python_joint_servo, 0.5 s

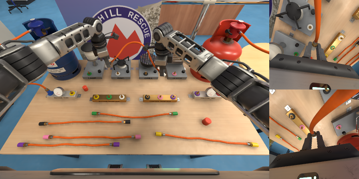R joints 60 14 -57 64 46 -106 -33, 531 -148 897, -5 -19 -98, 95 -33 1, 17. L joints 72 17 -73 47 74 -82 -45, 598 151 897, 4 -10 -99, -95 -30 0, 17. Torso joints 460. Base. Head 0 54. Camera 113 0 1323, 58 0 -81, 0 -100 0
right.servo_j([1.049, 0.246, -0.994, 1.124, 0.810, -1.856, -0.576])
right.gripper.move(0.017)
left.servo_j([1.256, 0.292, -1.273, 0.815, 1.284, -1.431, -0.784])
left.gripper.move(0.017)
torso.move(0.460)
base.move(0.000, 0.000, 0.000)
head.move(0.001, 0.949)

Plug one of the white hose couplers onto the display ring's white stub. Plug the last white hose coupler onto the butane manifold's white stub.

right.servo_j([0.778, 0.266, -0.846, 1.584, 0.785, -1.622, -0.120])
right.gripper.move(0.000)
left.servo_j([1.042, 0.496, -1.050, 1.077, 1.387, -1.058, -0.646])
left.gripper.move(0.000)
